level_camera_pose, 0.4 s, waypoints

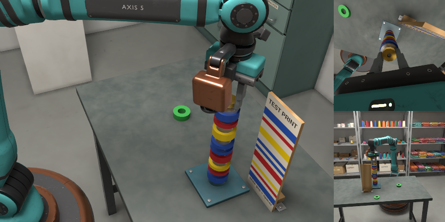R 140 519 628, 0 100 0, 83 0 -55, 35. Camera 812, 0 66 75, 100 -1 0
R535630407500600500583500445035

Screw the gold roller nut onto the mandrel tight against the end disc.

R535630407500600500564500424025
